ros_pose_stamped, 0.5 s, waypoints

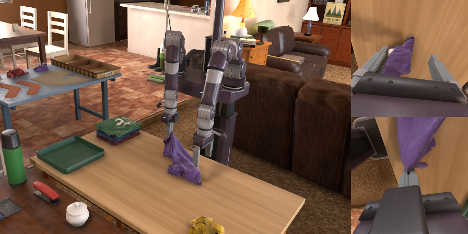R 305 -30 900, 0 0 -100, 100 1 0, 4. L 466 283 939, 0 0 -100, 100 1 0, 94. Base. Camera 1603 943 1711, -74 -53 -40, -60 80 5
right_pose: {position: {x: 0.3045, y: -0.0300, z: 0.9000}, orientation: {x: 0.702, y: 0.712, z: -0.003, w: 0.001}}
right_gripper: {position: 0.0037}
left_pose: {position: {x: 0.4660, y: 0.2826, z: 0.9395}, orientation: {x: 0.705, y: 0.709, z: 0.001, w: 0.000}}
left_gripper: {position: 0.0936}
base: {forward: 0.0000, left: 0.0000, turn_left: 0.000}

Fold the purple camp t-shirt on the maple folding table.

right_pose: {position: {x: 0.3235, y: -0.0220, z: 0.9350}, orientation: {x: 0.701, y: 0.713, z: -0.003, w: 0.004}}
left_pose: {position: {x: 0.4592, y: 0.2850, z: 0.9475}, orientation: {x: 0.697, y: 0.716, z: -0.007, w: 0.025}}
base: {forward: 0.0000, left: -0.0008, turn_left: 0.000}
